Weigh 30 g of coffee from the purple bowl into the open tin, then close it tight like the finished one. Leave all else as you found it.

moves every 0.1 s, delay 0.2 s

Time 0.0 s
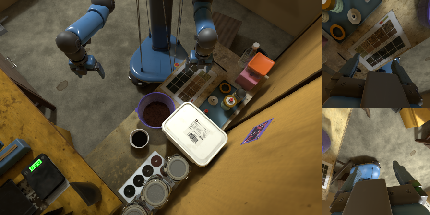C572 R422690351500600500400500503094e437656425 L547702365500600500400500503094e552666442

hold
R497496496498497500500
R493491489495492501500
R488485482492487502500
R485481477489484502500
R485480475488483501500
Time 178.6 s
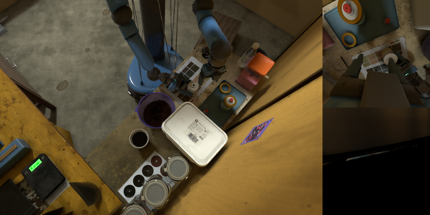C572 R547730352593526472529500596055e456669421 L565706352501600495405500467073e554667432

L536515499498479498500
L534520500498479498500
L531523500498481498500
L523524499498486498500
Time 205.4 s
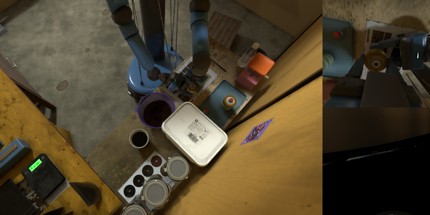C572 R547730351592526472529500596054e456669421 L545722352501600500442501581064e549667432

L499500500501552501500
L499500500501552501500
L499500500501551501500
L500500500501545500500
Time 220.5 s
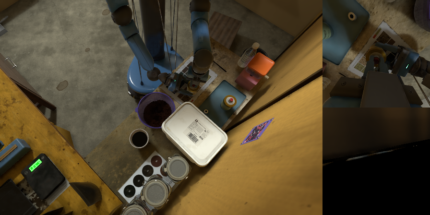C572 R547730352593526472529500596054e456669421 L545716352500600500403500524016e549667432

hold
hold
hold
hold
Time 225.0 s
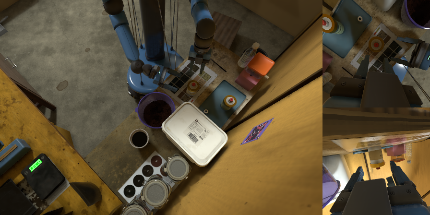C572 R526722358593526472529500596080e443671440 L546700363499597476403504523040e550671452

hold
hold
hold
hold
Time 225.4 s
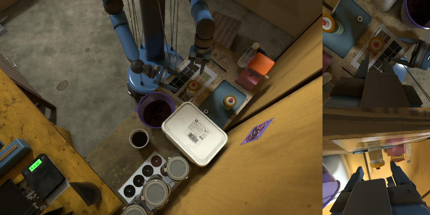C572 R526722358593526472529500596080e443671440 L546700363499597476403504523040e550671452

done
